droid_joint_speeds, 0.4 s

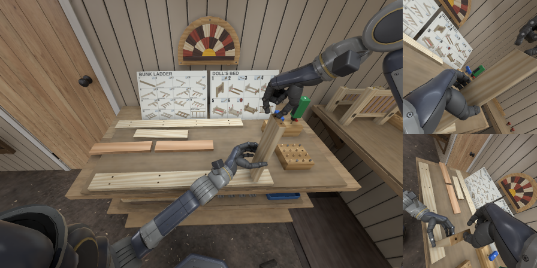R joints 39 94 -48 85 96 -96 -6, 489 -127 1176, 0 0 -100, 55 84 0, 7, tips 14 31 124, 15 64 125, 6 43 74, -10 40 66, -22 39 59. L joints 23 11 -65 102 -4 -15 102, 472 -135 1000, 21 -98 0, -98 -21 -4, 57, tips 15 -12 125, 22 -83 125, 4 -83 125, -12 -83 122, -28 -78 110. Torso joints 553. Base. Head 10 44. Camera 113 14 1419, 71 13 -69, 18 -98 0

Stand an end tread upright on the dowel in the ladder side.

[0.02, -0.11, -0.05, 0.07, -0.07, 0.05, -0.02, 0.91, 0.003, -0.001, 0.001, 0.000, 0.000, 0.000, 0.000, 0.000, 0.000, 0.000, 0.000, 0.000, 0.000, 0.000, 0.000, 0.00, -0.03, 0.01, -0.07, -0.01, 0.07, -0.01, 0.56, 0.000, 0.000, 0.000, 0.000, 0.000, 0.000, 0.000, 0.000, 0.000, 0.000, 0.000, 0.000, 0.000, 0.000, 0.000, -0.001, 0.000, 0.000, 0.000, 0.00, 0.00]
